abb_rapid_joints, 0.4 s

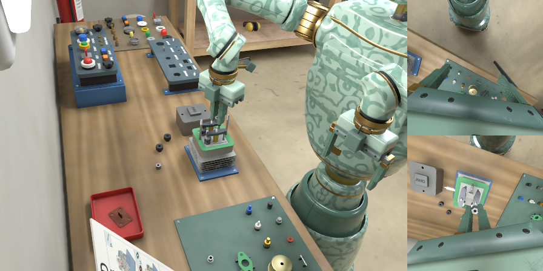R joints 119 41 -109 109 -106 98 -157, 458 -182 175, -1 -1 -100, -20 98 -1, 13. L joints 131 39 -110 132 136 -89 112, 340 138 198, 0 -1 -100, 0 100 -1, 110. Torso joints 319. Base. Camera 958 368 740, -49 -59 -65, -80 59 6
T_ROB_R: MoveAbsJ [119.4,40.5,-109.1,108.5,-105.8,97.8,-157.2], vmax, fine, tool0;
T_ROB_R: g_MoveTo 13.0;
T_ROB_L: MoveAbsJ [130.8,39.1,-110.3,132.2,136.3,-88.5,111.8], vmax, fine, tool0;
T_ROB_L: g_MoveTo 110.0;
Set_torso [319.5];
Set_base [0.0,0.0,0.0];

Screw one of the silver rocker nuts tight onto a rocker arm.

T_ROB_R: MoveAbsJ [117.6,40.7,-109.6,109.2,-106.8,95.9,-157.1], vmax, fine, tool0;
T_ROB_R: g_MoveTo 0.5;
Set_base [0.1,0.0,0.0];
